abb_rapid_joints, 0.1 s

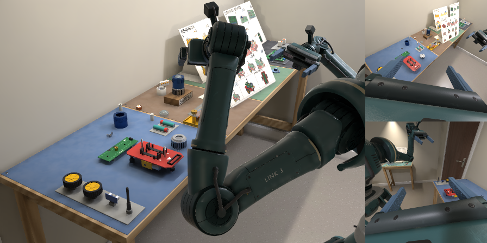R joints 43 27 -18 92 -57 87 -69, 446 -86 332, -25 97 -7, 94 26 24, 110. L joints 8 71 52 132 -78 89 7, 344 331 452, 78 -39 -50, -50 -86 -11, 110. Torso joints 408. Base. Camera -331 858 745, 73 -50 -47, -56 -83 0
T_ROB_R: MoveAbsJ [42.8,26.8,-17.7,91.9,-57.2,87.5,-68.8], vmax, fine, tool0;
T_ROB_R: g_MoveTo 110.0;
T_ROB_L: MoveAbsJ [8.3,71.4,52.4,131.9,-77.6,88.7,7.1], vmax, fine, tool0;
T_ROB_L: g_MoveTo 110.0;
Set_torso [408.2];
Set_base [0.0,0.0,0.0];

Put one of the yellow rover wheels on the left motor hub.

T_ROB_R: MoveAbsJ [43.0,26.7,-17.9,91.4,-57.4,87.5,-68.9], vmax, fine, tool0;
T_ROB_L: MoveAbsJ [8.1,71.4,52.0,131.6,-77.8,88.4,6.8], vmax, fine, tool0;
Set_base [6.0,1.9,0.5];
